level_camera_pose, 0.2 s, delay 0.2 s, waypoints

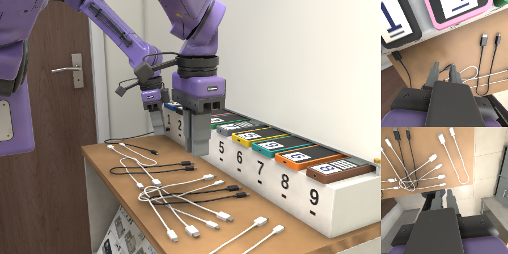R 10 213 625, 0 100 1, 46 1 -89, 14. L -90 317 1088, 16 99 1, -4 1 -100, 27. Base. Camera 387, 0 27 96, 100 0 0
R502553406500600501546501411014 L477579522516599501496501400027 B500500500

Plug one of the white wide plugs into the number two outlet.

R506554396500600499547499412014 L480579494514599492448501415026
